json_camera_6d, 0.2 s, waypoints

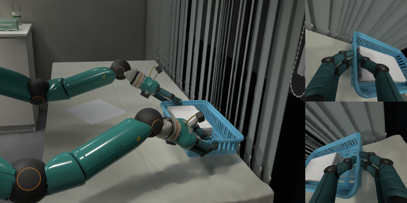R 159 112 974, 72 26 64, 30 72 -63, 1, tips 0 -6 144, 12 15 146, -12 9 146. L 89 3 1233, 86 49 15, 19 -4 -98, 0, tips 0 8 145, 12 -12 146, -12 -7 147. Camera 1315, 4 -92 -38
{"right": {"position": [0.159, 0.112, 0.974], "rotation": [0.626, -0.644, -0.440, 0.300, 0.719, -0.626], "gripper": 0.001, "thumb": [0.000, -0.006, 0.144], "index": [0.012, 0.015, 0.146], "middle": [-0.012, 0.009, 0.146]}, "left": {"position": [0.089, 0.003, 1.233], "rotation": [0.474, -0.872, 0.122, 0.186, -0.036, -0.982], "gripper": 0.000, "thumb": [0.000, 0.008, 0.145], "index": [0.012, -0.012, 0.146], "middle": [-0.012, -0.007, 0.147]}}

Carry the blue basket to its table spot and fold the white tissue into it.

{"right": {"position": [0.159, 0.108, 0.973], "rotation": [0.626, -0.644, -0.440, 0.301, 0.720, -0.626], "gripper": 0.000, "thumb": [0.000, 0.005, 0.138], "index": [0.012, 0.005, 0.142], "middle": [-0.012, 0.000, 0.142]}, "left": {"position": [0.089, -0.001, 1.231], "rotation": [0.474, -0.872, 0.124, 0.186, -0.039, -0.982], "gripper": 0.000, "thumb": [0.000, -0.011, 0.134], "index": [0.012, 0.004, 0.140], "middle": [-0.012, 0.010, 0.139]}}
